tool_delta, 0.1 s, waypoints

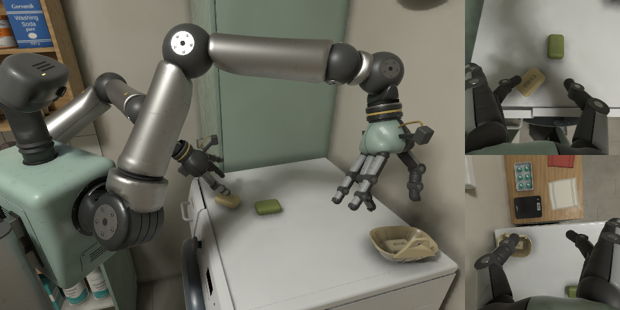R 294 314 422, 11 91 -40, -97 1 -24, 79, tips 0 -49 145, 23 100 132, 0 48 147, -23 102 130. L -44 443 697, 65 74 16, 20 4 -98, 72, tips 0 46 145, 23 -98 133, 0 -44 147, -23 -98 133. Camera 550, -1 45 89, 100 3 0

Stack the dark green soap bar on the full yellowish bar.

R504505494499501499499t500500500i500502498m500500500r500500500 L566529602484494512499t500500500i500496496m500500500r500496496
